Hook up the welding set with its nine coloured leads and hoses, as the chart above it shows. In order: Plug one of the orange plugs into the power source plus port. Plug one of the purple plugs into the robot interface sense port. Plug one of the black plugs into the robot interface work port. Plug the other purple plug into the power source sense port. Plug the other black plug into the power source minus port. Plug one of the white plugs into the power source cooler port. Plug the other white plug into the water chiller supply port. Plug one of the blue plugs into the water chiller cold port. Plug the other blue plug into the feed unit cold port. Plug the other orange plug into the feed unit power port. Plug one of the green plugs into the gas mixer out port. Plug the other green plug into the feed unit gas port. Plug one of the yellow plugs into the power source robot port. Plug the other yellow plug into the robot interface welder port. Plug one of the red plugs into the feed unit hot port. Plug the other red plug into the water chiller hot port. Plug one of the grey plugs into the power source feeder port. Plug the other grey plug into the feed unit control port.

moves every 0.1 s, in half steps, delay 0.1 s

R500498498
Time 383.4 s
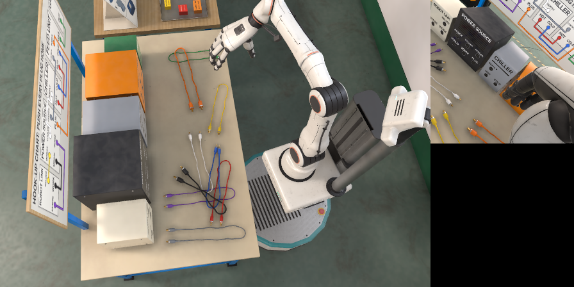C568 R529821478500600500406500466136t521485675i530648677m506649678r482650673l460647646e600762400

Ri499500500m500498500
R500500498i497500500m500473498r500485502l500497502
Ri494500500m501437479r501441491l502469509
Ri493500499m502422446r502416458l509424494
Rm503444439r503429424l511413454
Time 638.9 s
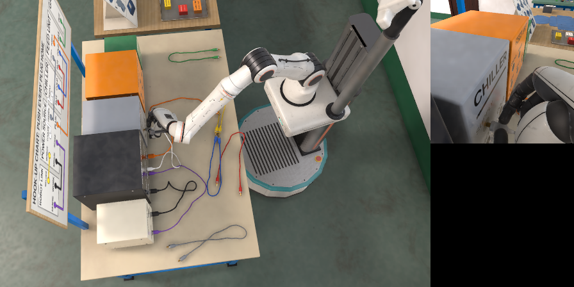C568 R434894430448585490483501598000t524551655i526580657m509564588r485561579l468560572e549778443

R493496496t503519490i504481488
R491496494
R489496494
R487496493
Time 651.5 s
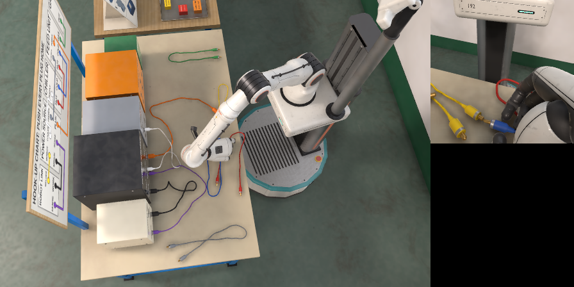C568 R516922427496588547600500510012t524543654i524591657m509562605r486557594l470555585e545794431

hold
hold
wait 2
Rt500501500i500499499
R502496502506498501500t500505500i501495500
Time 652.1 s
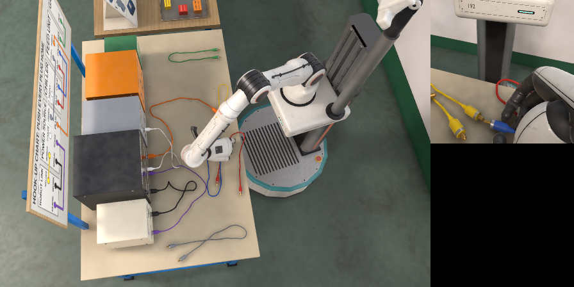C568 R516922427496588547600500510012t524543654i524591657m509562605r486557594l470555585e545794431

R502492502512496502500
R502494500510496502500i500495500
Rt500502500i500496500
Rt500502500
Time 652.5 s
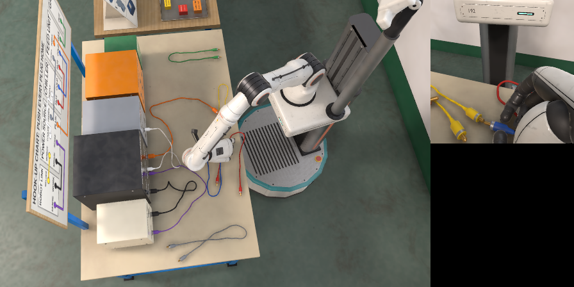C568 R516921427494585552599500512005t524547654i525586657m509562605r486557594l470555585e545795429

Rt500502500
Rt500503500i501495500
Rt500504500i501494500
Rt500504500
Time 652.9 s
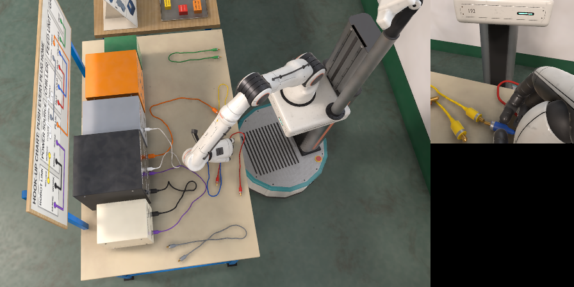C568 R516921427494585552599500512000t524550655i526582657m509562605r486557594l470555585e545795429

Rt500501499i500498498
Rt501506496i501493495m500500497r500500497l500501497
Rt502511494i502488493m500499495r500500496l501500496
Rt502514493i503487493r500500496l501501496
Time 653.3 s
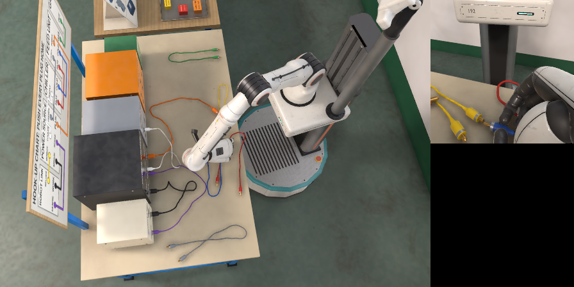C568 R516921427494585552599500512000t524551654i526580656m509562604r486557592l470556583e545795429

Rt501511495i502490495m500500495r500500496l501501496
R502494502t501508497i501493497m500500495r500500496l501501496
R502490502r500501496
R500482502m500500496r500501496l500501497
